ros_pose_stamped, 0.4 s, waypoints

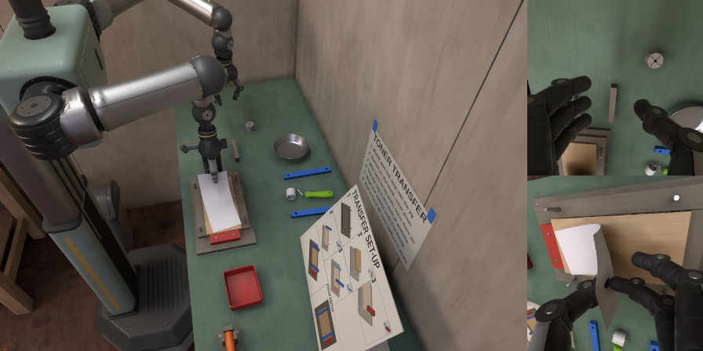R 387 -8 129, 0 -33 -94, -1 94 -33, 0, tips 0 -15 145, 23 26 147, 0 1 141, -23 26 146. L 485 331 199, -2 -1 -100, 100 2 -2, 45, tips 0 29 145, 23 -33 146, 0 -33 146, -23 -33 146. Base. Camera 402 -906 1108, 11 66 -74, 98 -20 -2
right_pose: {position: {x: 0.3874, y: -0.0079, z: 0.1292}, orientation: {x: 0.006, y: -0.986, z: 0.168, w: 0.003}}
right_gripper: {position: 0.0000}
right_thumb: {thumb_x: 0.0000, thumb_y: -0.0150, thumb_z: 0.1453}
right_index: {index_x: 0.0230, index_y: 0.0258, index_z: 0.1467}
right_middle: {middle_x: 0.0000, middle_y: 0.0014, middle_z: 0.1414}
right_ring: {ring_x: -0.0230, ring_y: 0.0257, ring_z: 0.1464}
left_pose: {position: {x: 0.4847, y: 0.3314, z: 0.1994}, orientation: {x: -0.701, y: -0.713, z: 0.010, w: 0.004}}
left_gripper: {position: 0.0447}
left_thumb: {thumb_x: 0.0000, thumb_y: 0.0293, thumb_z: 0.1449}
left_index: {index_x: 0.0230, index_y: -0.0332, index_z: 0.1464}
left_middle: {middle_x: 0.0000, middle_y: -0.0331, middle_z: 0.1464}
left_ring: {ring_x: -0.0230, ring_y: -0.0327, ring_z: 0.1464}
base: {forward: 0.0000, left: 0.0000, turn_left: 0.000}

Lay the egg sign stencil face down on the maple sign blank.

right_pose: {position: {x: 0.3872, y: 0.0281, z: 0.0859}, orientation: {x: 0.005, y: -0.991, z: 0.131, w: 0.000}}
right_gripper: {position: 0.0002}
right_thumb: {thumb_x: 0.0000, thumb_y: -0.0138, thumb_z: 0.1453}
right_index: {index_x: 0.0230, index_y: 0.0261, index_z: 0.1468}
right_middle: {middle_x: 0.0000, middle_y: -0.0008, middle_z: 0.1404}
right_ring: {ring_x: -0.0230, ring_y: 0.0263, ring_z: 0.1465}
left_pose: {position: {x: 0.4847, y: 0.3313, z: 0.1991}, orientation: {x: -0.701, y: -0.713, z: 0.009, w: 0.005}}
left_gripper: {position: 0.0441}
left_thumb: {thumb_x: 0.0000, thumb_y: 0.0289, thumb_z: 0.1448}
left_index: {index_x: 0.0230, index_y: -0.0329, index_z: 0.1464}
left_middle: {middle_x: 0.0000, middle_y: -0.0329, middle_z: 0.1464}
left_ring: {ring_x: -0.0230, ring_y: -0.0329, ring_z: 0.1465}
base: {forward: 0.0000, left: -0.0001, turn_left: 0.000}
